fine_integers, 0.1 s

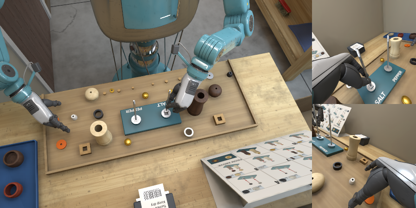R 382 -374 52, -6 40 -91, 98 20 2, 68, tips 15 -10 124, 15 102 125, 7 44 74. L 448 -13 116, -13 -40 -91, -95 30 0, 0, tips 15 -35 124, 17 -51 125, 6 -44 66. Base. Camera 735 -155 819, -39 13 -91, 24 97 4
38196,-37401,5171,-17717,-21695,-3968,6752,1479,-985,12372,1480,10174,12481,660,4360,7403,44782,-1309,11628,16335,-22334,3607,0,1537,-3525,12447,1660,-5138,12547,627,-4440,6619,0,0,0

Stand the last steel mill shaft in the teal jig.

38200,-37401,5167,-17716,-21695,-3967,4879,1479,215,12472,1479,8828,12166,657,4362,7355,45088,-1313,11228,16431,-22269,3636,0,1671,-4311,12211,1662,-5022,12442,629,-4441,6607,-5,-7,0
